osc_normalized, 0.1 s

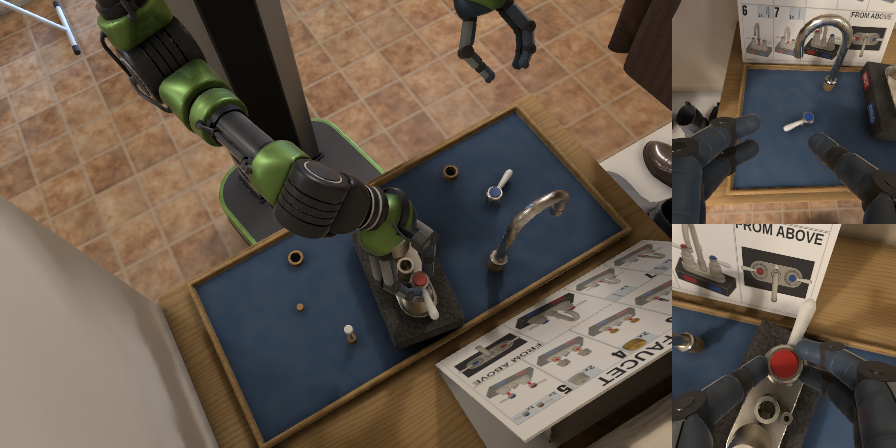R 649 -129 152, 54 2 -84, 12 -99 6, 19, tips 0 -19 144, 12 17 146, -12 18 146. L 492 204 210, 73 -21 -65, -28 -96 0, 39, tips 0 28 145, 12 -27 147, -12 -27 147. Base. Camera 833 -324 914, -40 19 -90, 63 76 -12

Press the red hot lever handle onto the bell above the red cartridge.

[-0.003, -0.006, -0.006, 0.000, 0.000, 0.000, 0.93, 0.000, 0.000, 0.000, 0.000, 0.000, 0.000, 0.000, 0.000, 0.000, 0.000, 0.000, 0.000, 0.000, 0.000, 0.000, 0.39, 0.000, 0.000, 0.000, 0.000, 0.000, 0.000, 0.000, 0.000, 0.000, 0.000, 0.000, 0.000]
